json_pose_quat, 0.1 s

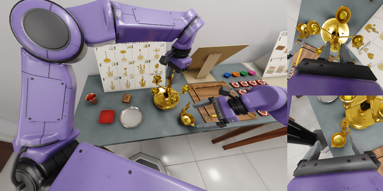R 383 -152 102, -10 64 -77, 99 16 0, 94. L 496 1 184, 0 0 -100, 68 74 0, 33. Base. Head 18 52. Camera 122 23 498, 59 19 -79, 31 -95 0
{"right": {"position": [0.383, -0.152, 0.102], "rotation": [0.261, -0.610, -0.715, -0.222], "gripper": 0.094}, "left": {"position": [0.496, 0.001, 0.184], "rotation": [0.001, -0.363, -0.932, 0.000], "gripper": 0.033}, "base": [0.000, 0.000, 0.000], "head": [0.312, 0.905]}

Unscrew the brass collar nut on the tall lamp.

{"right": {"position": [0.382, -0.151, 0.102]}, "left": {"position": [0.496, 0.002, 0.186], "gripper": 0.043}, "head": [0.314, 0.902]}
